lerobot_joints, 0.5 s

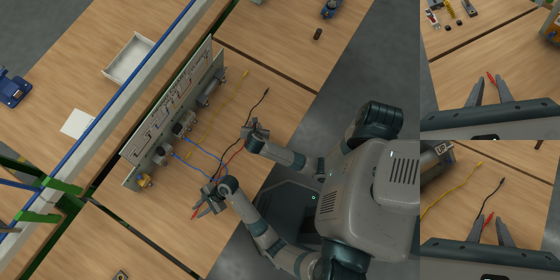R joints -4 -9 -7 113 -49 -101 71, 437 -305 55, 13 -62 -78, -98 -20 0, 34. L joints 8 0 -29 103 -35 -102 73, 541 193 55, 37 51 -78, 81 -59 0, 34. Torso joints 928. Base. Camera 397 246 1467, 15 -27 -95, -93 -37 -4
{"right_j1.pos": -3.7, "right_j2.pos": -8.8, "right_j3.pos": -7.2, "right_j4.pos": 113.4, "right_j5.pos": -49.1, "right_j6.pos": -100.6, "right_j7.pos": 70.6, "right_grip.pos": 26, "left_j1.pos": 8.2, "left_j2.pos": 0.5, "left_j3.pos": -29.4, "left_j4.pos": 103.1, "left_j5.pos": -35.1, "left_j6.pos": -101.9, "left_j7.pos": 73.1, "left_grip.pos": 26, "t1.pos": 928.0, "forward.pos": 0.0, "left.pos": 0.0, "turn_left.pos": 0.0}

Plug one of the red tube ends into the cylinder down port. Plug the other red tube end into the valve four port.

{"right_j1.pos": -3.9, "right_j2.pos": -7.5, "right_j3.pos": -5.2, "right_j4.pos": 109.8, "right_j5.pos": -46.8, "right_j6.pos": -96.9, "right_j7.pos": 72.5, "right_grip.pos": 26, "left_j1.pos": 7.8, "left_j2.pos": 1.8, "left_j3.pos": -30.3, "left_j4.pos": 98.0, "left_j5.pos": -37.2, "left_j6.pos": -96.1, "left_j7.pos": 76.6, "left_grip.pos": 26, "t1.pos": 928.0, "forward.pos": -0.1, "left.pos": 0.0, "turn_left.pos": 0.0}
